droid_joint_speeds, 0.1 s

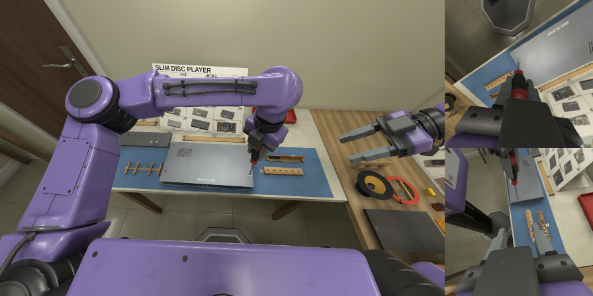R joints 128 101 74 116 -6 -116 -23, 362 -332 258, 2 71 -71, 100 -3 0, 55. L joints 108 5 93 94 -34 -113 -96, 372 -94 210, 0 0 -100, 68 73 0, 30. Torso joints 664. Base. Head 2 55. Camera 122 2 589, 57 2 -82, 4 -100 0

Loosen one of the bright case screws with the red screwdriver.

[0.00, -0.01, -0.01, -0.01, 0.00, 0.00, -0.01, 0.42, 0.03, -0.02, -0.11, -0.01, -0.05, 0.13, 0.25, 1.00, 0.000, 0.000, 0.000, 0.00, 0.00, 0.00]
